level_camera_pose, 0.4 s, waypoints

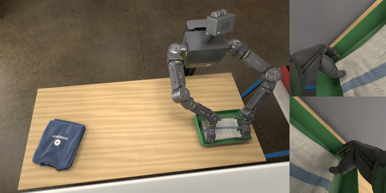R 508 1273 279, 1 100 -8, 10 -8 -99, 49, tips 13 10 104, 17 69 105, 4 74 103, -10 69 102, -23 70 92. L 743 1273 304, 0 100 -7, -10 7 99, 47, tips 12 -10 104, 17 -69 106, 3 -72 104, -11 -68 102, -23 -70 92. Base. Camera 1320, 1 90 44, 100 -1 0
R627818320501600492510492401049t500500500i500500500m500500500r500500500l500500500 L686818326500600493490507599047t500500500i500500500m500500500r500500500l500500500 B500500500

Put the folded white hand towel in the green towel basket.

R626807323501599488510488401046t500501500m499494502l500501500 L685807329501599488490512599046m500503501
